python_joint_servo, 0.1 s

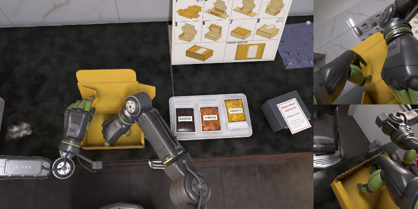R joints 65 7 -62 56 93 -92 -87, 483 16 867, 0 1 -100, -64 77 1, 41, tips 16 8 124, 14 85 126, 6 44 72, -10 40 65, -21 39 59. L joints 77 40 -112 113 -34 -77 115, 567 106 973, 84 -10 -54, -54 6 -84, 22, tips 15 -21 125, 15 -72 125, 7 -44 74, -10 -40 66, -21 -39 59. Torso joints 420. Base. Camera 296 -143 1842, 33 4 -94, 14 -99 1
right.servo_j([1.128, 0.114, -1.078, 0.971, 1.619, -1.613, -1.510])
right.gripper.move(0.041)
right.move_thumb(0.016, 0.008, 0.124)
right.move_index(0.014, 0.085, 0.126)
right.move_middle(0.006, 0.044, 0.072)
right.move_ring(-0.010, 0.040, 0.065)
right.move_little(-0.021, 0.039, 0.059)
left.servo_j([1.339, 0.693, -1.954, 1.979, -0.588, -1.337, 2.006])
left.gripper.move(0.022)
left.move_thumb(0.015, -0.021, 0.125)
left.move_index(0.015, -0.072, 0.125)
left.move_middle(0.007, -0.044, 0.074)
left.move_ring(-0.010, -0.040, 0.066)
left.move_little(-0.021, -0.039, 0.059)
torso.move(0.420)
base.move(0.000, 0.000, 0.000)

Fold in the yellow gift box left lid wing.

right.servo_j([1.113, 0.115, -1.093, 0.973, 1.599, -1.598, -1.523])
right.gripper.move(0.043)
right.move_thumb(0.015, 0.007, 0.124)
right.move_index(0.015, 0.086, 0.125)
right.move_middle(0.006, 0.044, 0.073)
left.servo_j([1.339, 0.698, -1.953, 1.986, -0.588, -1.338, 2.004])
left.gripper.move(0.024)
left.move_index(0.014, -0.077, 0.126)
left.move_ring(-0.010, -0.040, 0.065)
